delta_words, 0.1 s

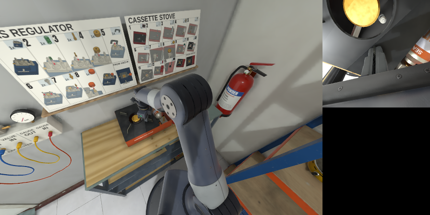R -98 588 419, 0 100 0, 27 0 96, 3. Base. Camera 1497, 0 75 66, 100 0 0

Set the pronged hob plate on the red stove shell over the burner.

R left 1 down 1 tipaway 0 open 12
